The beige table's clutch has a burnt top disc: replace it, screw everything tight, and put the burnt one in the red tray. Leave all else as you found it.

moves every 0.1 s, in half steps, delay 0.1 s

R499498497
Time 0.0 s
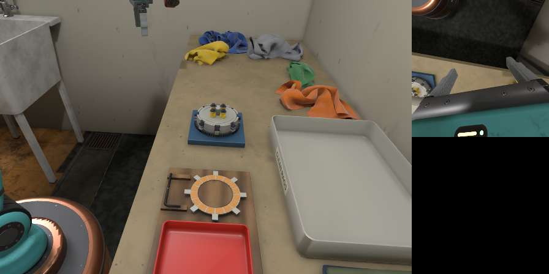C537 R444565491500600500463500593110

E510504
E534514
E568528
E602542
E625551
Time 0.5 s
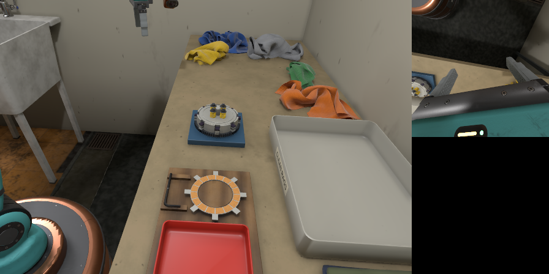C537 R444566491500600500463500593110

E633554
E622550
R499496497 E596539
E559524
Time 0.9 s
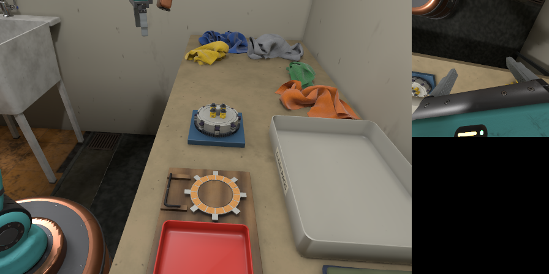C537 R444566491500600500463500593110

hold
hold
hold
hold
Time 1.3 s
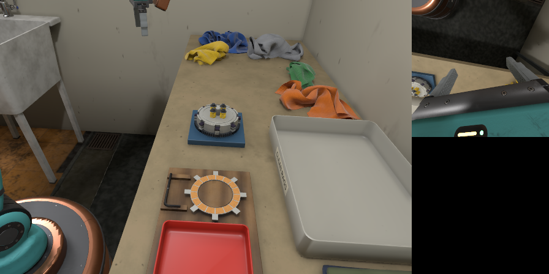C537 R444565491500600500463500593110

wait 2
R504502469500496500460
R511506440498492499460
R519512400496484499460
R523514377495476496460
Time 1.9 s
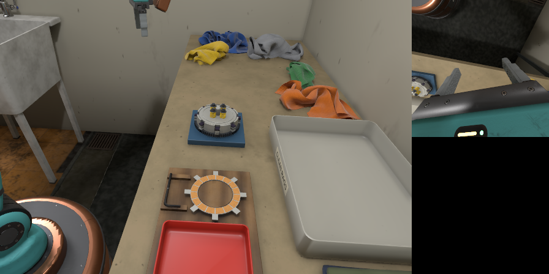C537 R445566486500600499461501592071

R527518361493472495460
R528518356494470495469
R528518353491468495500
R528518353491468495500
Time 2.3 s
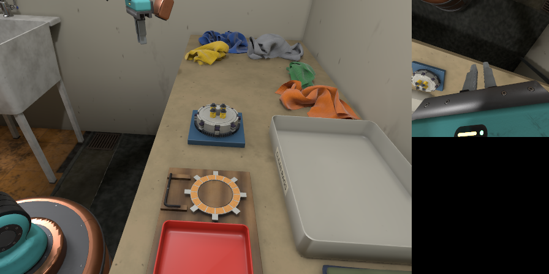C537 R450570463503600496446505584012

R530518351492468494500
R530518353493468492500
R531520352494468492500
R530520352494468492500
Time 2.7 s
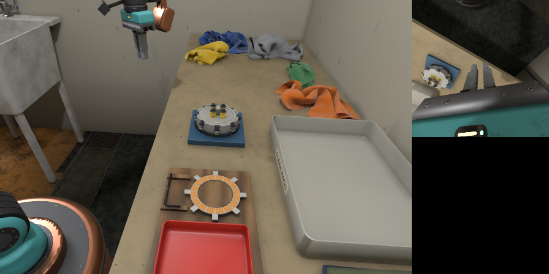C537 R455573438507600493432510572012

R530520353493468493500
R531518354493468493500
R530518355494468492500
R530518354494468492500
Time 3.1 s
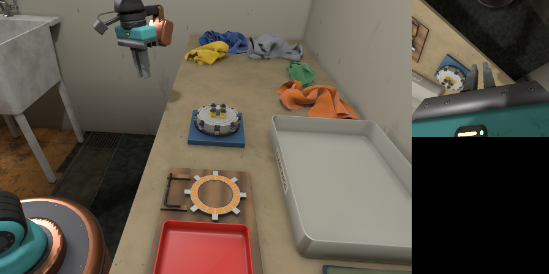C537 R460577417511599492421514560012

R531520355494468492500
R531520356495468492500
R531518354495470491500
R531518355496470491500
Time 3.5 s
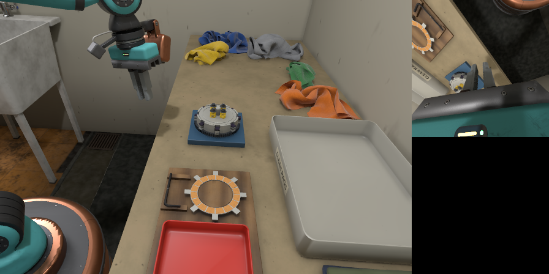C537 R466581389517598492411519542012

R530518356496468491500
R532520357496468489500
R530520357496468489500
R531520360495470491500
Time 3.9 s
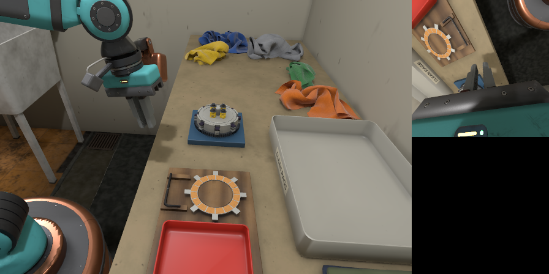C537 R471584368523597495406523526012

R531530376496472491500
R532542398497474492500
R527550434499480492500
R522548464499484494500
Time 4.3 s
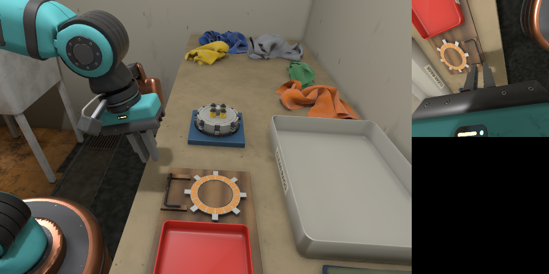C537 R476590347528596498405528510012

R515534485
R508516494498496498500
hold
hold
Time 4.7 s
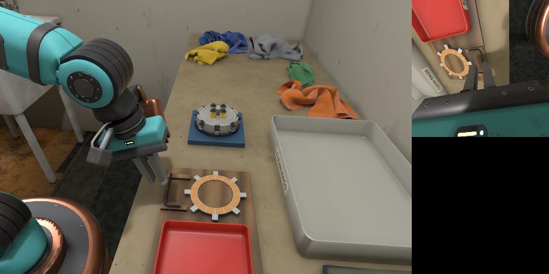C537 R479596342531595500405531503012

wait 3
R498496500
hold
hold
R500508500
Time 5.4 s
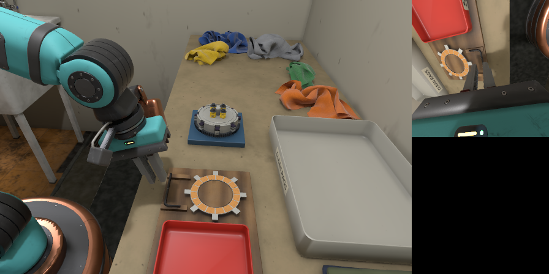C537 R479596342531595499405531503012

R502522498
R504532496500502500500
R504534496
R504532496
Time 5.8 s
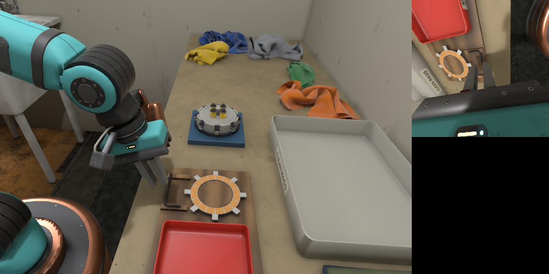C537 R480599342531595499405531503012

R506532498
R508534498
R510534500
R508532500
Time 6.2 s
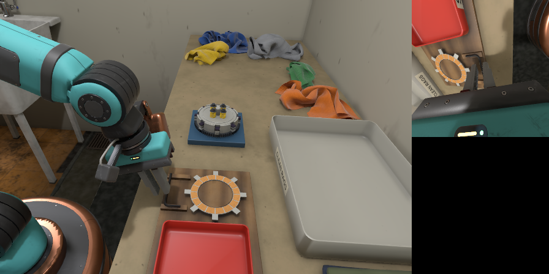C537 R481606342531595499405531504012

R508526500
R504516500
R502508500
hold
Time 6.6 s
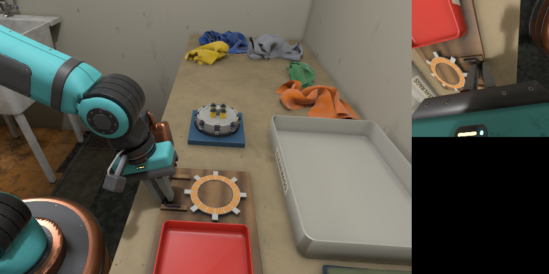C537 R482610342531595499405531504012

hold
R498498500500500500488
hold
hold
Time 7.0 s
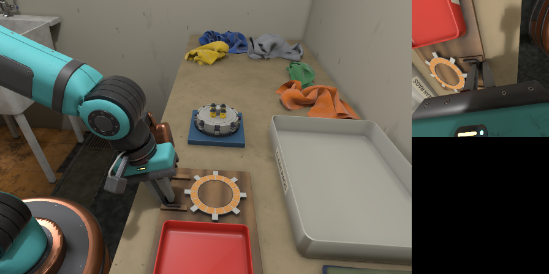C537 R483611342531595499405531504005

hold
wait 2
R492470500
R486438503500496502500
R479402517500490506500
